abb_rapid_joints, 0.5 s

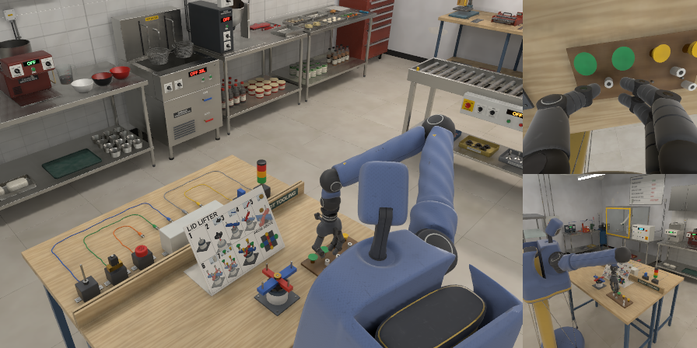R joints 116 51 -130 130 -68 0 -106, 571 -314 81, 0 -4 -100, -2 -100 4, 31, tips 0 -27 176, 15 26 178, -15 26 178. Torso joints 728. Base. Camera -508 672 1372, 72 -44 -53, -53 -85 -1
MoveAbsJ [116.4,51.1,-129.9,129.9,-67.6,0.1,-105.5], vmax, fine, tool0;
g_MoveTo 31.0;
Set_thumb [0.0,-27.4,176.2];
Set_index [15.2,26.0,177.9];
Set_middle [-15.2,26.2,178.3];
Set_torso [728.5];
Set_base [0.0,0.0,0.0];

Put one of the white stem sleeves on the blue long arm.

MoveAbsJ [115.7,51.1,-129.9,129.8,-67.5,-0.5,-105.6], vmax, fine, tool0;
g_MoveTo 30.2;
Set_thumb [0.0,-25.6,176.2];
Set_index [15.2,23.7,177.9];
Set_middle [-15.2,23.7,178.2];
Set_torso [729.3];
